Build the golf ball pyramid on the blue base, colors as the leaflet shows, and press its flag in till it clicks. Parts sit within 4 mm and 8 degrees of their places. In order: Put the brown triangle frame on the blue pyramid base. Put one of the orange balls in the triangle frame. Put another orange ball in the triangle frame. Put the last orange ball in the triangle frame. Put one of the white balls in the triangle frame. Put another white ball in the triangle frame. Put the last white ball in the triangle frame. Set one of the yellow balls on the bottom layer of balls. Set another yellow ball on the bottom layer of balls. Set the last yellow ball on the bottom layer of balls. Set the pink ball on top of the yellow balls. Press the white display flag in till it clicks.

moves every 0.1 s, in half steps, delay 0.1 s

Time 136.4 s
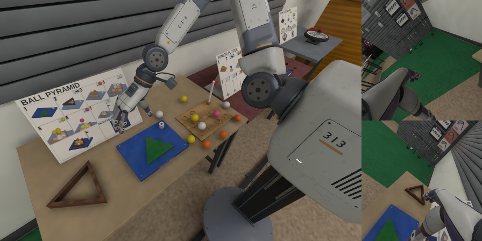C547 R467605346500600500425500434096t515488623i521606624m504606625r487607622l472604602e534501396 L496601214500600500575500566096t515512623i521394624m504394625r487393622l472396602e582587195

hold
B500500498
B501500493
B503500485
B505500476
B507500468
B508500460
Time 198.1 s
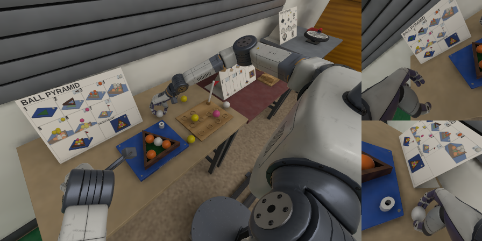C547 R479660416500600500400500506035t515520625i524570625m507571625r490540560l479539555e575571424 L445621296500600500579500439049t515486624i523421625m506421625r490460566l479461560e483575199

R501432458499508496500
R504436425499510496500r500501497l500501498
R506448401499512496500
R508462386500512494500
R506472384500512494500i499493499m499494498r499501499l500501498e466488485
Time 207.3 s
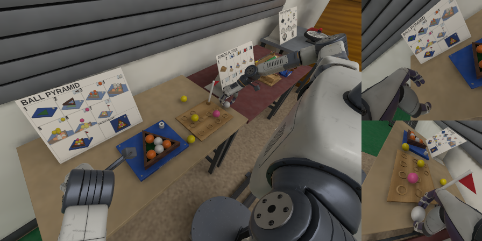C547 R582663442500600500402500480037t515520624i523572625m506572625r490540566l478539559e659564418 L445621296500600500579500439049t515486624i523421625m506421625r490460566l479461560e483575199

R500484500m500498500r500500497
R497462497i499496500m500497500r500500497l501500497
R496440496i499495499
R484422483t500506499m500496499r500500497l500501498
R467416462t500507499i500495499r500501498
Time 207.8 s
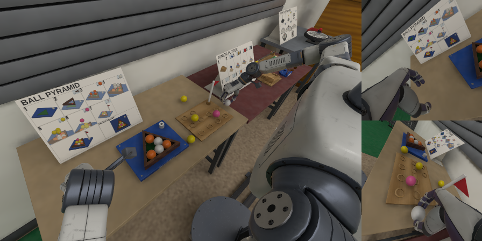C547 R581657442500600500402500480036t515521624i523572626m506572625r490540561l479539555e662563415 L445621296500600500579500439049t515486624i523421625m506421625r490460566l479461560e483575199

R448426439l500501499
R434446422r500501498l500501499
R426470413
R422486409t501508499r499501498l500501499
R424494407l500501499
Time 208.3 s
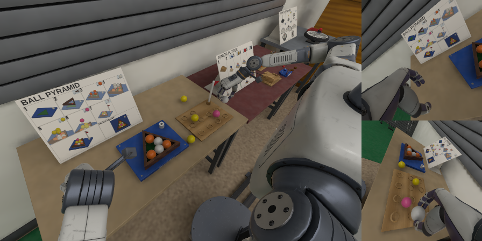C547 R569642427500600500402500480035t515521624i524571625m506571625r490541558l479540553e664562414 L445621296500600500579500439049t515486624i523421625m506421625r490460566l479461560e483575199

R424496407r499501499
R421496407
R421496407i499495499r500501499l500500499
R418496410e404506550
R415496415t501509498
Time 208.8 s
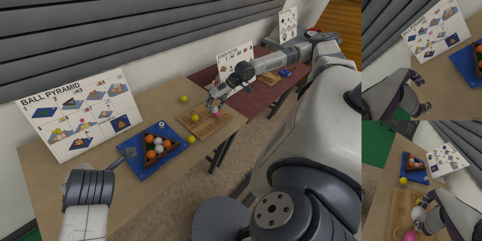C547 R548640402501600500402501480035t515521624i524571625m506571625r490542557l478541552e644564426 L445621296500600500579500439049t515486624i523421625m506421625r490460566l479461560e483575199

R409496421
R406496424
R403496429
R399496436e367516513
R396496442e363512500
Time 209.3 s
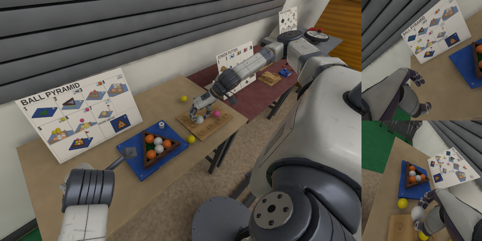C547 R526640383501600500402501480035t515521624i524571625m506571625r490543557l478541551e613569433 L445621296500600500579500439049t515486624i523421625m506421625r490460566l479461560e483575199

R393494447
R393496447
R393496447
R393496447e381506464
R394498449
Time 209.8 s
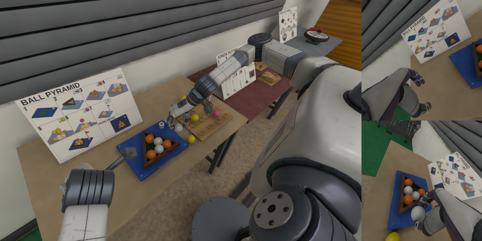C547 R502639371501600500402501480035t515521624i524571625m506571625r490543557l478541551e587571429 L445621296500600500579500439049t515486624i523421625m506421625r490460566l479461560e483575199

R393506450
R398518453
R416536461
R444554473
R471564486e474536472
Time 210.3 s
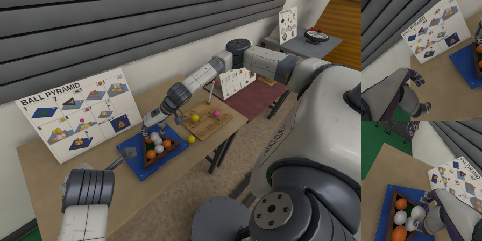C547 R478642359501600500402501480035t515521624i524572625m506571625r490543557l478541551e563575417 L445621296500600500579500439049t515486624i523421625m506421625r490460566l479461560e483575199

R490560495e489534483
R499546501e497524491
R501532501
R500516500
R501508499
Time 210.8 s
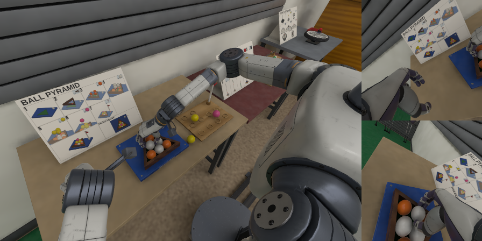C547 R474654357500600500402500480035t515521624i524571625m506571625r490543557l478541551e559582413 L445621296500600500579500439049t515486624i523421625m506421625r490460566l479461560e483575199

R500502500
hold
hold
hold
hold
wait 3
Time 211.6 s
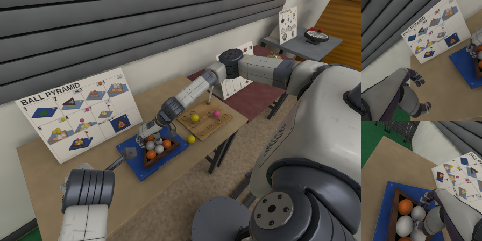C547 R474655357500600500402500480035t515522624i524571625m506571625r490543557l478541551e559582412 L445621296500600500579500439049t515486624i523421625m506421625r490460566l479461560e483575199

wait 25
Rt501506499i500496499
Rt500502500i500498500m500499500
Rt500499500i500501500m500501500
Rt500497500i500503500m500503500
Ri500503500m500503500
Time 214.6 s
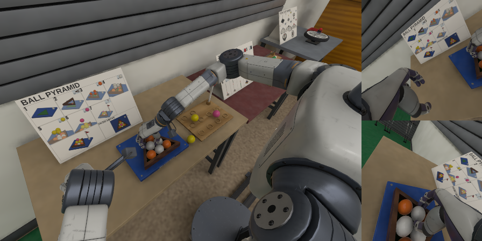C547 R474655357500600500402500480037t515521624i524573626m506573625r490543557l478541551e559582412 L445621296500600500579500439049t515486624i523421625m506421625r490460566l479461560e483575199

hold
Rt500497500
R500492500
R501480501t500496500
R504456504
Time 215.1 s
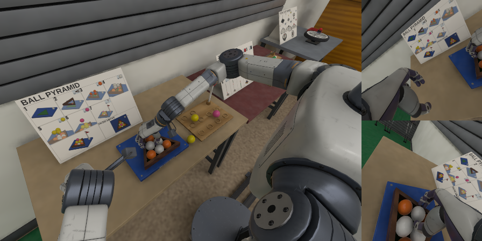C547 R474654357500600500402500480040t515519624i524575626m506575625r490543557l478541551e559582413 L445621296500600500579500439049t515486624i523421625m506421625r490460566l479461560e483575199

R512438510t500499501i500501500m500501500r500499502l500499501
R537444534r500497504l501498505
R565466560r500498506l500499504e572468553
R585490579t500501500r500500504e593474558
R590500583r500500503l500500502e603480554
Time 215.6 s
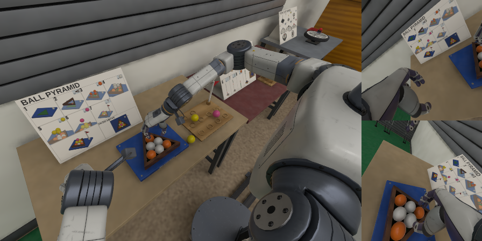C547 R485644367500600500402500481043t515517625i524576626m506576625r490540562l478540555e571574422 L445621296500600501579500439049t515486624i523421625m506421625r490460566l479461560e483575199

R588506582r500500502e606486546
R587508580r500500502e606488537
R587508580r500500502l501500502e609480532
R590510580r500500502
R588510582
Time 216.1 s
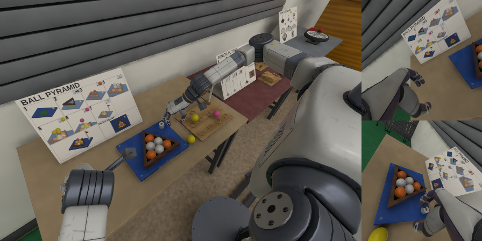C547 R504645385500600500402500480042t515518624i524576626m506576625r490540565l478539558e592571430 L445621296500600501579500439049t515486624i523421625m506421625r490460566l479461560e483575199

R587510580l500500501
R584512577
R581518575
R567526563e568490494
R551534548e544496494
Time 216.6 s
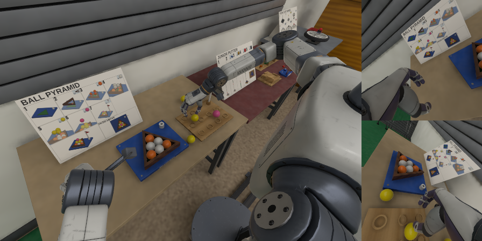C547 R526649406500600500402500480042t515518624i524576626m506576625r490540566l478539559e621567432 L445621296500600501579500439049t515486624i523421625m506421625r490460566l479461560e483575199

R528534526e517500498
R510528510
R500516500
R499506499
hold
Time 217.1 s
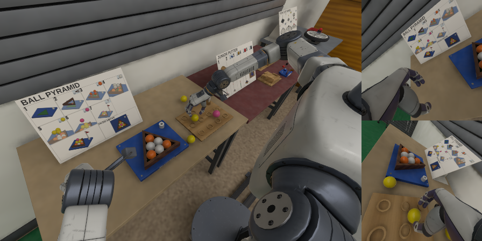C547 R529655409500600500402500480042t515518624i524576626m506576625r490540566l478539559e623568432 L445621296500600500579500439049t515486624i523421625m506421625r490460566l479461560e483575199

hold
R500506500t500496500i500504500m500504500
R500514500
R501526501
R501532501
R501530501
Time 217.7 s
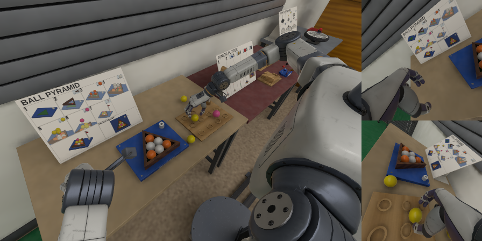C547 R529658409500600500402500480050t515515624i524579626m506579625r490540566l478539559e622570432 L445621296500600500579500439049t515486624i523421625m506421625r490460566l479461560e483575199

R500522500
R500510500
hold
R500500500
hold
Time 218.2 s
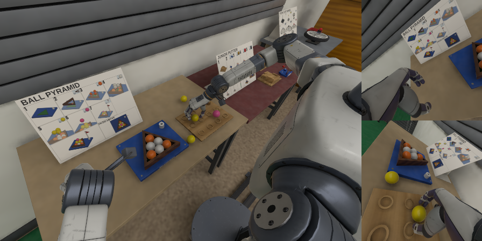C547 R529662409500600500402500480050t515514624i524579626m506580625r490540566l478539559e621571432 L445621296500600500579500439049t515486624i523421625m506421625r490460566l479461560e483575199

hold
Rt500506500i500495500m500495500
hold
Rt500506500i500494500m500495500
Rt500504500i500494500m500495500
Rt500504500i500494500m500495500
Rt500499500i500499500m500499500
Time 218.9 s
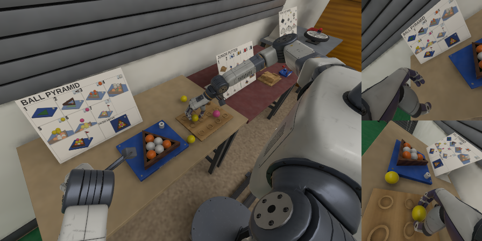C547 R529662409500600500402500480038t515520625i524573626m506573625r490540566l478539559e621571432 L445621296500600500579500439049t515486624i523421625m506421625r490460566l479461560e483575199

Rt501505499i499498499m500499499
Rt501510498i499497499m500498499r500500497l501500498
Rt501513498i499495499m500496499
Ri499494499r500500497l501500497
R500494500t501512498i499493499m500494499r500500497
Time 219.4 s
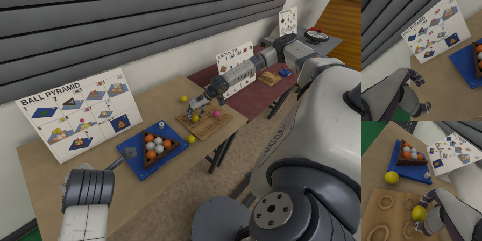C547 R529662409500600500402500480037t515521624i524573625m506573625r490540564l479540558e621571432 L445621296500600500579500439049t515486624i523421625m506421625r490460566l479461560e483575199

R500484500l501500498
R493470493r500500497l500500498
R481456480r500500497l500500498
R462450459
R441452437r500501497l500501498
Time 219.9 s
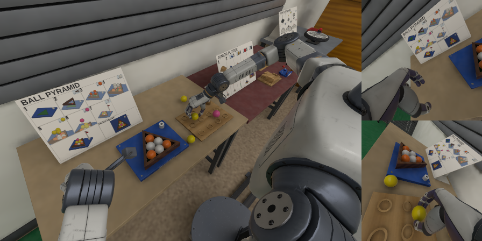C547 R528657408500600500402500480036t515521624i524572626m506573625r490540560l479540554e622570432 L445621296500600500579500439049t515486624i523421625m506421625r490460566l479461560e483575199

R429462422e422504505
R422470414
R420474416r500501499l500501499
R422476414
R422476414
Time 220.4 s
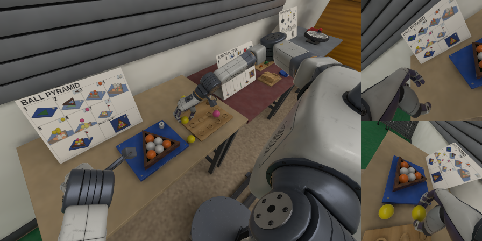C547 R512647390500600500402500480036t515521624i524572626m506573625r490541557l478541552e604571432 L445621296500600500579500439049t515486624i523421625m506421625r490460566l479461560e483575199

R420474416t500511498r499501499l500501499e397506479
R420474416e396504471
R420474416e394500463
R423480416e399504457
R425484417e401502450
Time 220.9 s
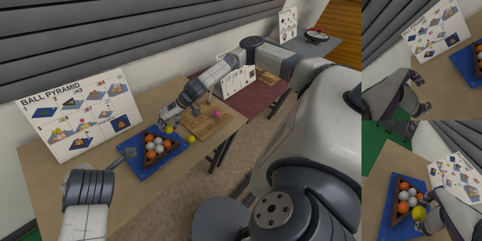C547 R493642369501600500402501480036t515521624i524572626m506573625r490542556l478542551e579573426 L445621296500600500579500439049t515486624i523421625m506421625r490460566l479461560e483575199

R434498427
R448518442
R467536465
R485544484
R496540496
